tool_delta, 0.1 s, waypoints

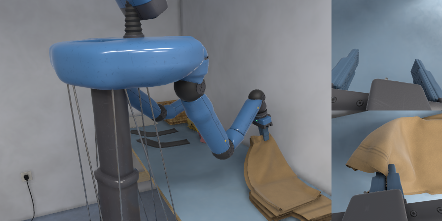R 471 557 1371, 25 96 10, 35 0 -94, 7. L 238 610 1660, 39 83 -40, -71 0 -70, 93. Base. Camera 788, -1 28 96, 100 5 0

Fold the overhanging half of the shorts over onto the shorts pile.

R502552491506504500497 L499500500500500499500 B500500500
